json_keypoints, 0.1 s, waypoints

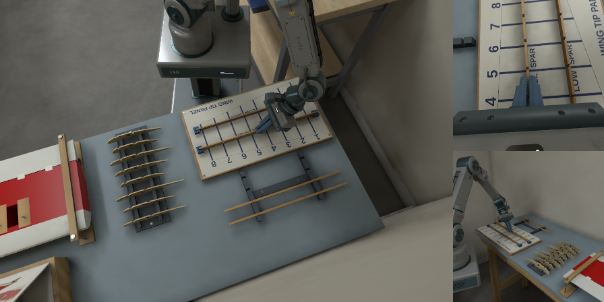R 434 245 37, 20 -54 -82, -94 -34 0, 3. Base. Camera 838 153 853, -37 -2 -93, -2 100 -1
{"arm": {"points": [410.5, 310.6, 134.4, 444.5, 249.1, 36.5, 423.2, 241.5, 36.5]}, "base": [0.0, 0.0, 0.000]}

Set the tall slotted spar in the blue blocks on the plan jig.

{"arm": {"points": [410.7, 310.5, 134.3, 452.6, 252.1, 36.2, 415.3, 238.8, 36.2]}, "base": [-0.1, 0.0, -0.001]}
